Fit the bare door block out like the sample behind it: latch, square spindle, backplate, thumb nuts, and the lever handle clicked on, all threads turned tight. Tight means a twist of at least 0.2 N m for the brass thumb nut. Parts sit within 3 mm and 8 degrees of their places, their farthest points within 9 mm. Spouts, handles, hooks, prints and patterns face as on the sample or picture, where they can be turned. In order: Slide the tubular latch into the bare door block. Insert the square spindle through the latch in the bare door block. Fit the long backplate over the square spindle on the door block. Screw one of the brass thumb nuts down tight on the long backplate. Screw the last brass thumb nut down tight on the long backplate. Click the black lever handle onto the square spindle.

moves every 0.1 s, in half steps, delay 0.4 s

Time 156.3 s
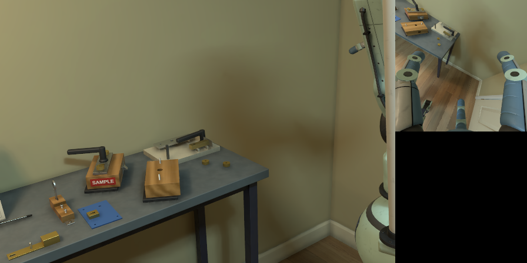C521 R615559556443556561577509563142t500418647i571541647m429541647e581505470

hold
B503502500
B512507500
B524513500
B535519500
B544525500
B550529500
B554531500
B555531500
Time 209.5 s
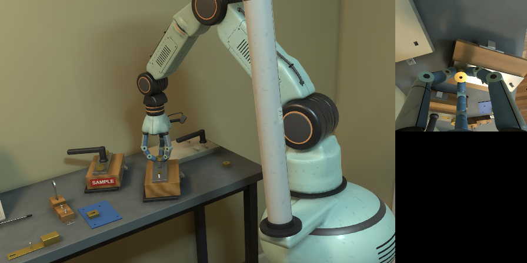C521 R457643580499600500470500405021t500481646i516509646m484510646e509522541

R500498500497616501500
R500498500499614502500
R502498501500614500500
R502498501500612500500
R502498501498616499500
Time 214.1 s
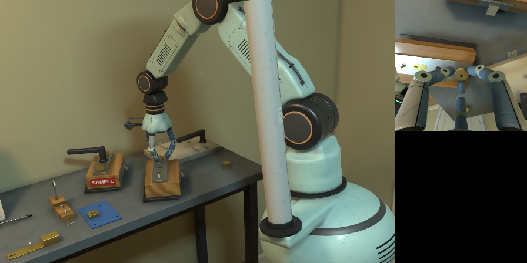C521 R457641580499600500522500597030t500477646i520511647m480511647e509521541

R500500500502388501500
R500500500501388498500
R500500500501386498500
R500500500500386500500
R500500500500388500500
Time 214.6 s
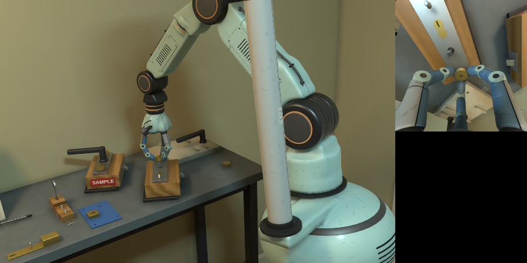C521 R457641580499600500427499568030t500476646i520511647m480511647e509521541

R500500500500388500500
R500500500500388500500
R500500500500388500500
R500500500502388501500
R500500500502388501500
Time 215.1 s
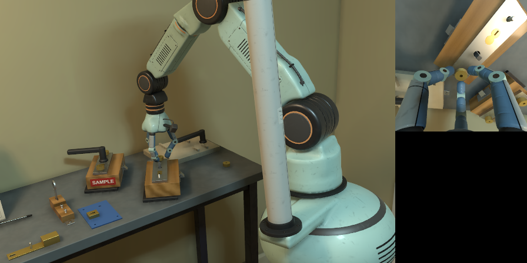C521 R457641580499600500405499470030t500476646i520511647m480511647e509521541

R500498500500388500500
R500500500500388500500
R500504500502388501500
R500506500502394501500
R500504500500436500500
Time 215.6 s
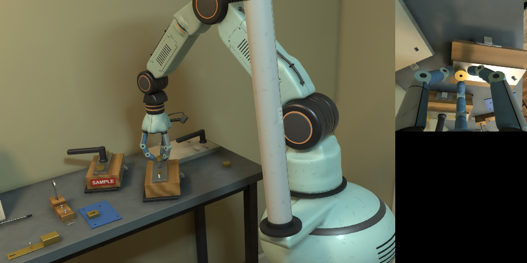C521 R457641580499600500477500403030t500476646i520511647m480511647e509521541

R500502500500476500500
hold
hold
hold
hold
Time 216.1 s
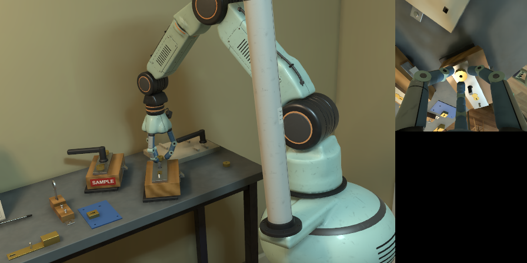C521 R457642580499600500563500422030t500476646i520511647m480511647e509522541

hold
R500502500
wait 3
R500500500500504500500t500504500i495497500m505498500
R500500500500514500500
R500500500500540500500t500504500i495497500m505497500
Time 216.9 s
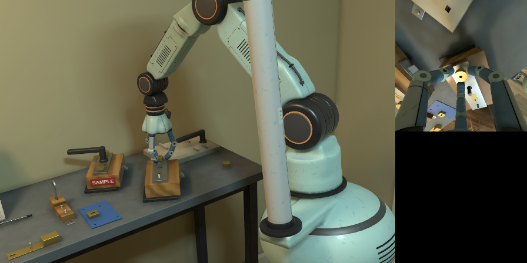C521 R457642580499600500564501423030t500476646i520511647m480511647e509522541

R500500500500568500500t500504500i499500499m505497499
R500500500498590499500t500502499i495498498m503497498
R500500500498606499500t500506497i490496495m508494495
R500500500500614500500t500510495i484493492m513491492
R500500500500614500500i484493492m514491492
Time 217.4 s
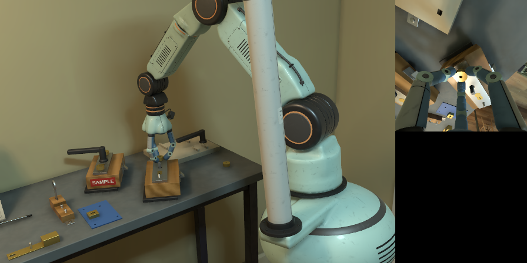C521 R457642580499600500547501412023t500480647i517509648m484510647e509522541

R500498500500612500500i485493493
R500498500500614500500i486493493
R502498501500616500500
R502498501498614499500
R502498501498614499500
